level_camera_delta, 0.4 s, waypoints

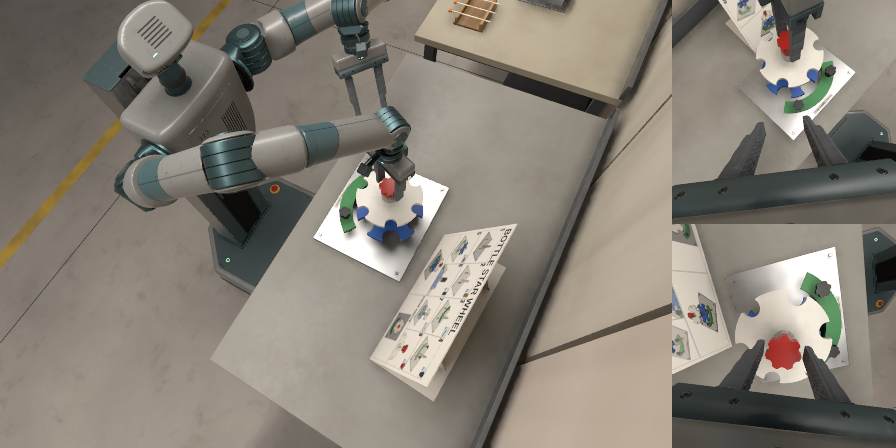R 24 1006 543, 0 100 0, -61 0 79, 63. L -15 925 738, 14 92 -37, -94 0 -35, 62. Base. Camera 1204, -11 91 40, 99 12 0

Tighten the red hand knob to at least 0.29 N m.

R499500499500459500500 L500500499500500500500 B500500500
